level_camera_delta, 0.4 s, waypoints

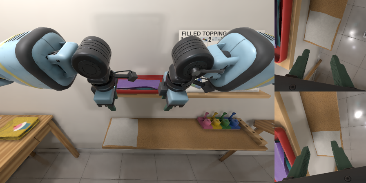R 116 250 283, 0 93 36, 0 36 -93, 44. L -96 250 284, 0 93 35, 0 35 -94, 44. Base. Head 0 35. Camera 712, 0 57 82, 100 0 0

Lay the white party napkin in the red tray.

R499666494484500501500 L500666492484500500500 B500500500
